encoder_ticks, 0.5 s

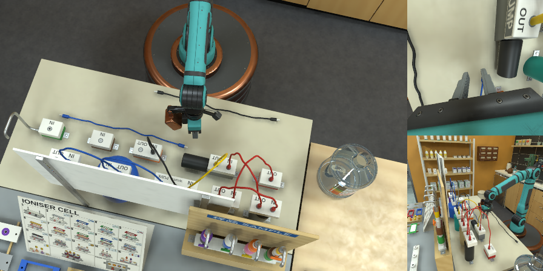R joints -22 -7 118 5 56 83, 564 218 860, 17 15 -97, 88 42 22, 27. Base. Camera 1116 418 2494, -32 -10 -94, -43 90 5
1803,1966,3396,2110,2686,2995,27,0,0,2048

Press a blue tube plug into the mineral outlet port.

1932,2024,3354,2301,2786,2997,27,0,0,2048
